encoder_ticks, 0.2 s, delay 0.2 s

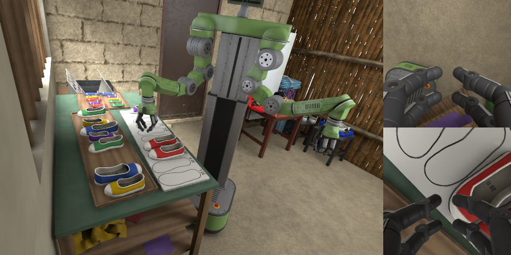R joints 18 -29 80 57 127 139 8, 436 -308 887, -1 1 -100, -20 98 1, 12, tips 19 -14 146, 18 14 146, -18 14 146, -18 -15 146. L joints 72 -22 77 62 113 156 -124, 200 564 930, 0 0 -100, 96 27 0, 12, tips 18 15 147, 18 -14 147, -18 -14 147, -18 14 147. Torso joints 717. Base. Camera 1307 214 1420, -85 -27 -44, -36 92 13
2248,1720,2959,2691,3496,3628,2137,12,19,-14,146,18,14,146,-18,14,146,-18,-15,146,2866,1793,2924,2748,3331,3825,641,12,18,15,147,18,-14,147,-18,-14,147,-18,14,147,717,0,0,2048

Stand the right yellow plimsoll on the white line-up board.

2392,1843,2986,2489,3527,3557,1617,13,19,-14,146,18,15,146,-18,14,146,-18,-14,147,2866,1793,2924,2748,3330,3825,642,13,18,15,147,18,-14,147,-18,-15,147,-18,15,147,717,0,0,2048
